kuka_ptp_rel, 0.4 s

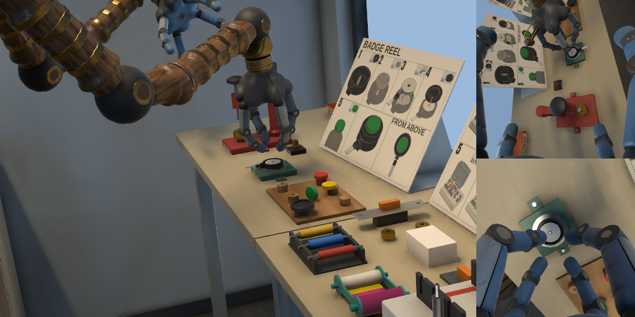R joints -20 32 -16 73 9 -95 114, 700 129 86, 10 9 -99, 22 -97 -6, 43, tips 0 -31 179, 32 0 179, 0 32 179, -32 0 179. L joints 60 27 -29 97 76 -111 24, 634 401 297, 30 -78 -56, -93 -38 3, 195, tips 0 110 179, 110 0 179, 0 -110 179, -110 0 179. Torso joints 473. Camera 138 -1574 621, 26 92 -30, 95 -30 -11

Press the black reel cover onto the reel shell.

R: PTP_REL {A1 6.76, A2 -14.64, A3 1.77, A4 20.14, A5 -1.04, A6 9.19, A7 -7.13}
R: GRIP(41.6)
L: PTP_REL {A1 -0.02, A2 0.08, A3 0.01, A4 -0.26, A5 0.01, A6 0.04, A7 -0.13}
